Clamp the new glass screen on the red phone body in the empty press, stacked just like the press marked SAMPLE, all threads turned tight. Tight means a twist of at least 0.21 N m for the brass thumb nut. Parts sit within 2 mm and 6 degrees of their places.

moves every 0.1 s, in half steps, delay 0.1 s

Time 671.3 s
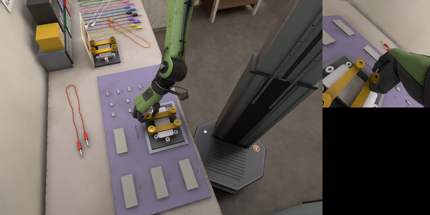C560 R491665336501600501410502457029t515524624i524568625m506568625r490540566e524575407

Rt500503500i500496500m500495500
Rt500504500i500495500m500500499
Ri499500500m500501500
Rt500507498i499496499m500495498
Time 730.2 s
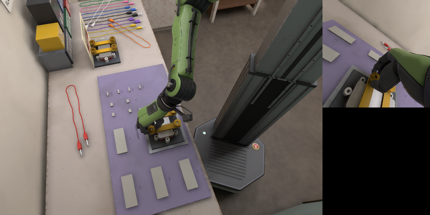C560 R494665322503600500402503481017t513530624i523562625m505562625r490541557e527585396

R501500502502570499500
R501500502502570499500
R502500499503570501500t513537482i498481492m498482491r499501499
R502500499504570502500t516537482m497481491
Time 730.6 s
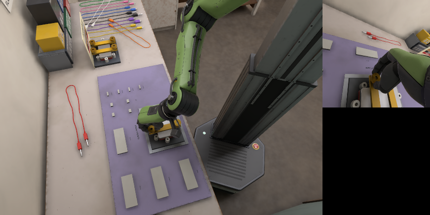C560 R493665322504600499405504530015t505531622i522560625m508563625r490542556e532594387

R503500498502566503500t519539480i498482492m497480490
R503498498502544503500
Rt523538481m501482491
R501498497i495481491m503485492
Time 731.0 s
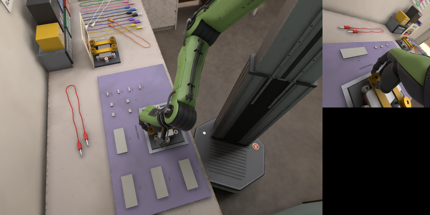C560 R494665323501600499423502563010t502534621i525559624m502559624r489543556e534600377

hold
Rt525537480i496480491
hold
R499500498500500500500t522538479i498478490m501491495
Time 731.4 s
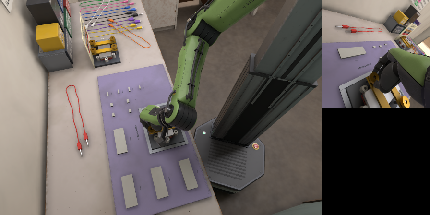C560 R494665324502600500423501564010t507533622i524561625m504555622r489543556e534600377

Ri495476489m501495498
Ri496475488m501503503
Ri502476489m501505503
Rt507534482i504481492m500497497
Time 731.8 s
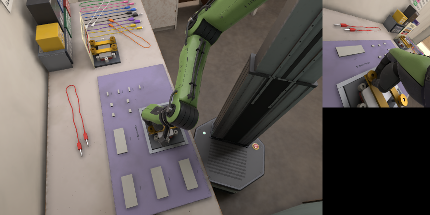C560 R495665325502600501423501564004t513536622i519561624m505549620r489543556e535600377

Rt507531484m500493495
Rt502516492i493481493m500489495
Rt502509496m500491497
Rt502507498i495482493m500493498
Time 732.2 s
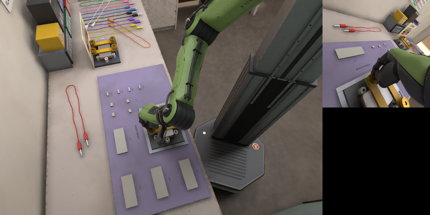C560 R493665325502600501424500564000t516559612i524556624m504547619r489543556e534600377

Rt501494504i497491496m501503501r501499503
Rt499472510i501507501m501515504r501498507
Rt500462510i503515502m500521505r500499507
Rt499456511i502515502m500520505r500499506
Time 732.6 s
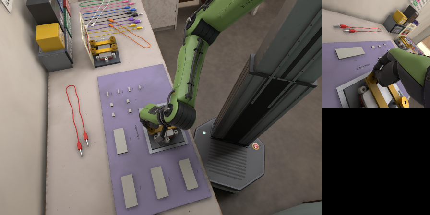C560 R494665325501600501423501564000t516560612i523560625m505551620r490541560e534600377

Rt499449512i501510501m501518504r500499505
Rt500443512i500503500m501523505
Rt501437511m502527506
Rt501435510i500499499m503531506
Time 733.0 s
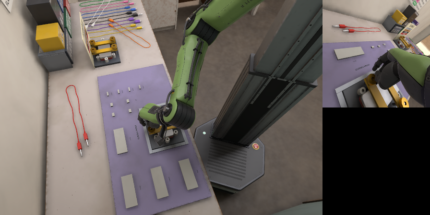C560 R493665326501600501424500565000t516555611i524573627m505553620r490540566e534600377

Rt499436510m503535506
Rt506436508i500500499m503536505
Rt507437507m501527503
R517504476t509439505m499509501
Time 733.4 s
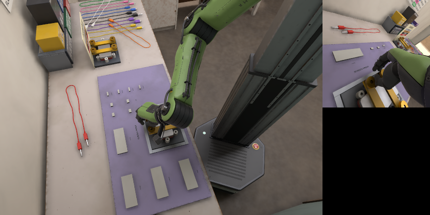C560 R492664327501600502424499565017t513547617i524572626m509587626r490540566e533599377

Rt506439504m498487500
Rt504440503m498481499
Rt503440504m498482499
R512506472t503441504m498483498
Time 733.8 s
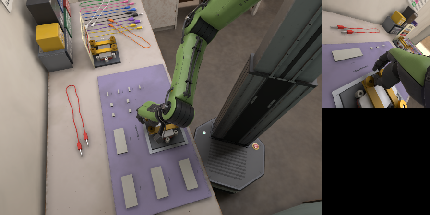C560 R492664327501600502424499565017t512547618i524573625m508585627r490540566e533599377

Rt504441504m498484497
Rt503441504m498484497
R517506479m498488497
Rt505442505m499493498
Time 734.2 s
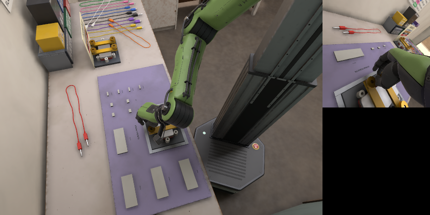C560 R492664326501600501423500564008t508548617i524573625m507569624r490540566e533599377

Rm499497499
Ri500499500m499500500
R514506481t506468509i500494500m500496501
R510502483496496501500t507482508i500488500m500498502
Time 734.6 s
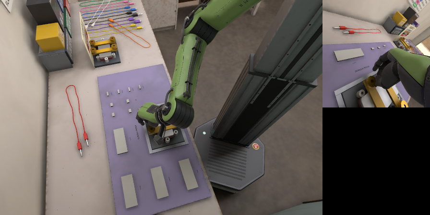C560 R492664326501600502423500564006t508548617i524572625m506565623r490540566e533599377

R505498487
R502494492498496501500t506482508m500497501
R500488493498496501500t506486506i499496499m500497499r500500499
R500484490498496501500t506484506i500499500m500498500r500500499
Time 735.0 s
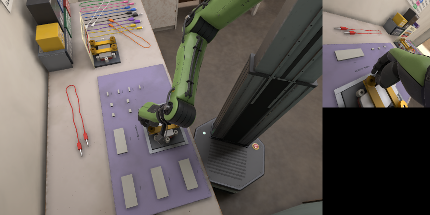C560 R492664326500600502421499562000t509549619i524561625m506562625r490540566e533599378

R502480489497498502500t507482506m500499500r500499500
R507482488498498501500t508481506r500500501
R505486489t507478503i500506500m500505500
R502490492500500500500t501486500i500512500m500512500
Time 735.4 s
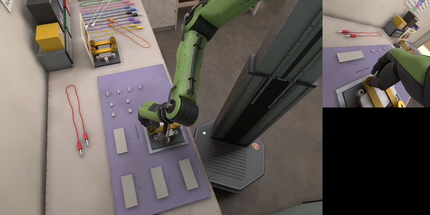C560 R493660324498600501421498561015t517530625i524560625m506561625r490540566e532598379

R502492492t498493499
R504494492
R507494493
R504496495500500500500t499501500r500500499
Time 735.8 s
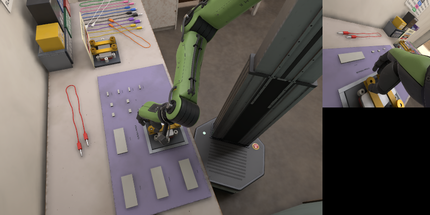C560 R493659323499600501421499561036t516521625i524572625m506572625r490540567e532598378

hold
R501500497
hold
R502500499500498500500
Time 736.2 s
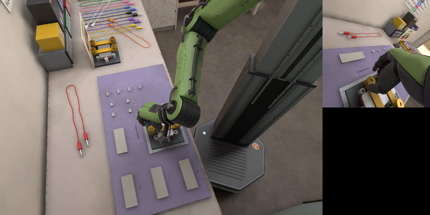C560 R493658322499600500421499561036t515521625i524572625m506572625r490540566e532598378

R500502500500494500500
R500502500499488498500
R500500500499480498500
R501500502499474498500
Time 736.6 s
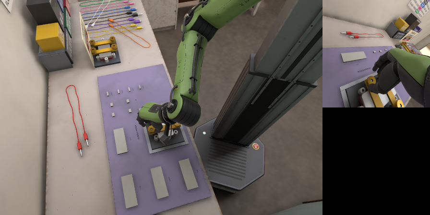C560 R494659322499600500417500556036t515521625i524572625m506572625r490540566e532598379

R501502502501468497500
R503502501501464497500
R502502499499462498500
R500502500499462498500
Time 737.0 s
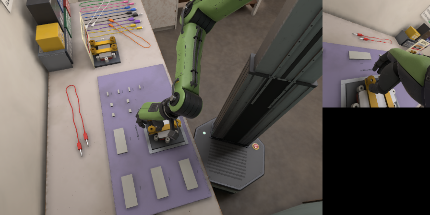C560 R494659323501600500407501536036t515521625i524572625m506572625r490540566e531595384

R503502501499462498500
R503502501500462500500
R503504501500462500500
R500502500498462501500
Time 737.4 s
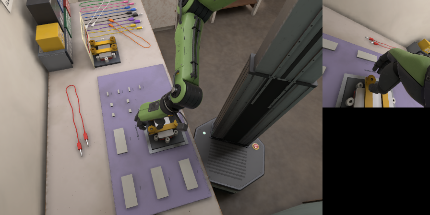C560 R494659322501600500400501509036t515521625i524572625m506572625r490540566e529590391

R502504499498464501500
R502502499500466500500
R503502501500472500500
R500502500500478500500
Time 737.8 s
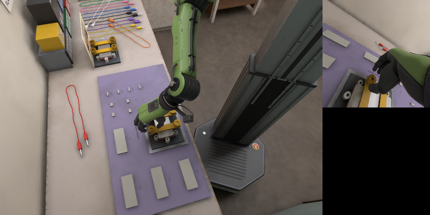C560 R494660322501600501401501483036t515521625i524572625m506572625r490540566e526584395

R500502500500488500500
R500500500
hold
hold
R500508500
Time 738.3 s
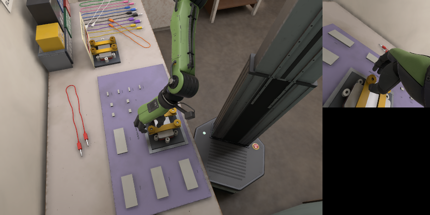C560 R494660322501600501403501476036t515521625i524572625m506572625r490540566e524582397

R500516500501500497500
R502522499
R502522499501500497500
R500516500
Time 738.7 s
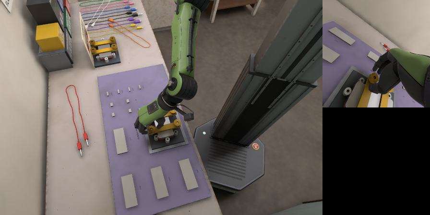C560 R494663322502600501403502476036t515521625i524572625m506572625r490540566e526584396

hold
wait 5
R501500502
hold
hold
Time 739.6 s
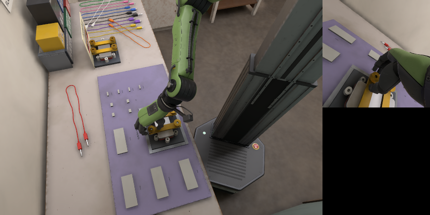C560 R494665323503600501403503476036t515521625i524572625m506572625r490540566e527585396

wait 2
Rt500505500i500495500m500496500
R500498500t500506500m500495500
Rt500506500i500494500
R500500500t500505500i500494500m500495500
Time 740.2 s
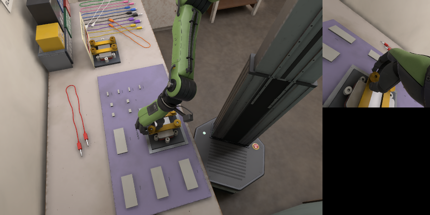C560 R494665323503600501403503476027t515526625i524568626m506569625r490540566e527585396

Rt500505500i500494500m500495500
Rt500505500i499499500m500495500
Rt501508498i499495499m500497499
Rt502524491i498487495m500489495r500500498
Rt504537482i497479492m499483491r500500497
Rt503530487i497483494m499486493r500500497
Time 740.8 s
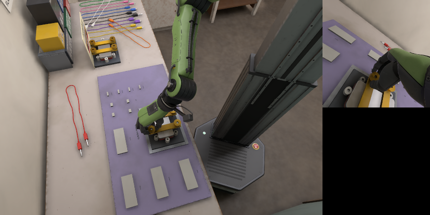C560 R494665323503600501403503476019t515530625i524565626m506565625r490540565e527585396

Rt503530487i497483494m499485494r500500497
Rt504534484i496480493m500484493r500500497
Rt503530487i497483494m500486494
Rr500500497
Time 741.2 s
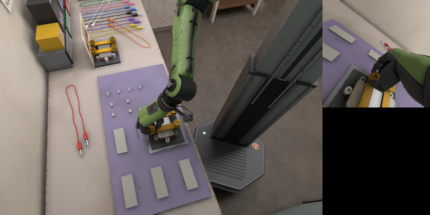C560 R494665323503600501403503476017t515531624i525564625m505564624r490540561e527585396

hold
R500500500500504500500t504534484i496481493m500485493r500501497
R499498498499530498500t504538481i495479492m500483492
R499498496501558497500t505541478i495477490m500481491
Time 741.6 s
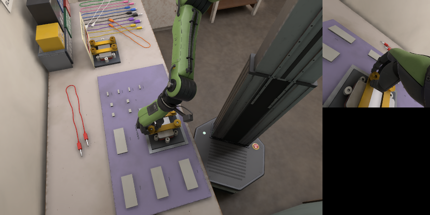C560 R494665323503600501403503477017t515531624i525563625m505563624r490541558e527585396

R497500495501572497500r500501499
R498500497502574499500t510541478i496478491
R497498499501576502500t514542478i495481492r500501499
R498500501501572502500
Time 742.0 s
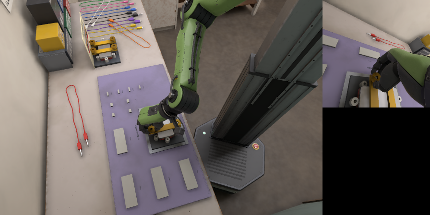C560 R494665322504600499402504521014t506532623i526559624m506564625r490542556e532594387

R501500502501546502500t520541478m499479490r500501499
R503498501503520501500t523541478
hold
Rt519532487i497486495m497484493
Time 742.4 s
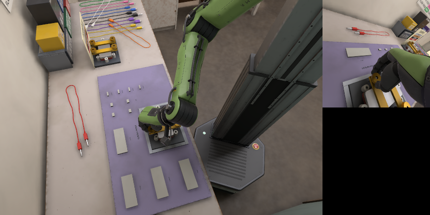C560 R493665322503600499415503552013t502533622i524559624m509564625r490543555e534599379

R502498499500500500500t507512497i499495498m498494498
Rt500499500i500501500m500501500
Rt500498500i500502500m500502500
Rt500498500i500504500m500503500
Rt501497500i500504500m500504500
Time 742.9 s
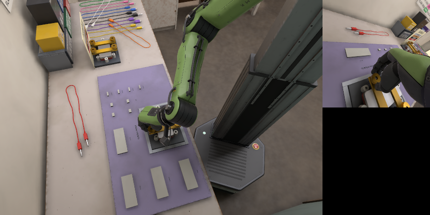C560 R493665322503600499415503553018t501530623i525561625m508566625r490543555e533599379

Rt508489501i500512500m500509500r500498505
Rt510491501m499506500r500497506
Rt510494501i499506500m498503500r500497507
Rt506499501i499501501r500499506
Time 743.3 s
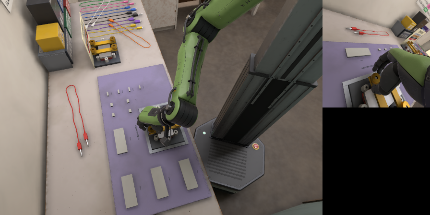C560 R494665322503600499415503553037t509521624i525572625m508573625r490541560e534599379

Rt504500501
hold
Rt502501500r500500501
Rr500500501
hold
R501500502500496500500
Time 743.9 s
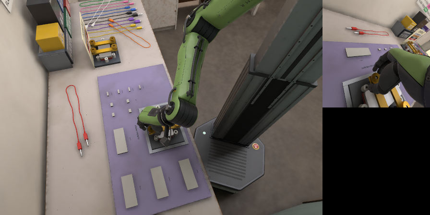C560 R494665322503600499415503553036t515521624i524572626m506573625r490540566e534599379

R502498503499478498500
R503496505499458498500
R502494503499446498500
R501494502498444501500
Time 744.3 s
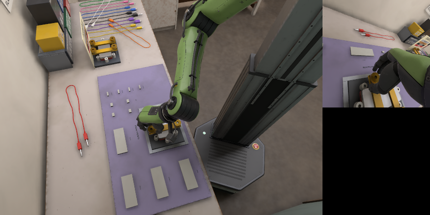C560 R494664322504600499406504535036t515521624i524572626m506573625r490540566e533597383

R502498499498444501500
R502504499500444500500
R502506499500444500500
R503506501498448501500
